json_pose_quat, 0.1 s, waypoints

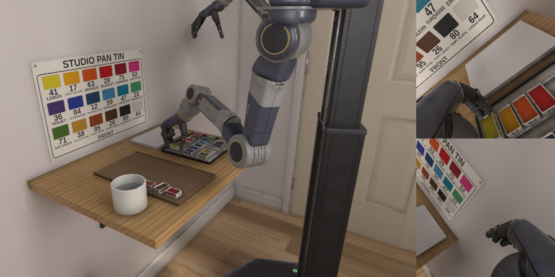R 366 -383 409, 0 0 -100, 100 0 0, 96, tips 15 -12 123, 21 106 124, 4 106 125, -13 107 122, -28 104 102. L 437 -86 36, 1 -1 -100, -93 35 -2, 34, tips 15 -22 124, 23 -71 125, 6 -71 125, -10 -42 56, -22 -41 51. Base. Camera 117 965 495, 17 -91 -37, -98 -18 0
{"right": {"position": [0.366, -0.383, 0.409], "rotation": [0.002, -0.707, -0.707, 0.000], "gripper": 0.096, "thumb": [0.015, -0.012, 0.123], "index": [0.021, 0.106, 0.124], "middle": [0.004, 0.106, 0.125], "ring": [-0.013, 0.107, 0.122], "little": [-0.028, 0.104, 0.102]}, "left": {"position": [0.437, -0.086, 0.036], "rotation": [0.004, -0.568, 0.823, -0.007], "gripper": 0.034, "thumb": [0.015, -0.022, 0.124], "index": [0.023, -0.071, 0.125], "middle": [0.006, -0.071, 0.125], "ring": [-0.010, -0.042, 0.056], "little": [-0.022, -0.041, 0.051]}, "base": [0.000, 0.000, 0.000]}

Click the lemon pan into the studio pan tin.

{"right": {"position": [0.366, -0.384, 0.409], "rotation": [0.001, -0.707, -0.707, 0.000]}, "left": {"position": [0.436, -0.087, 0.028], "rotation": [0.002, -0.568, 0.823, -0.007], "gripper": 0.020, "thumb": [0.018, -0.050, 0.115], "index": [0.022, -0.057, 0.122], "middle": [0.006, -0.059, 0.121], "ring": [-0.010, -0.042, 0.057], "little": [-0.021, -0.041, 0.051]}}
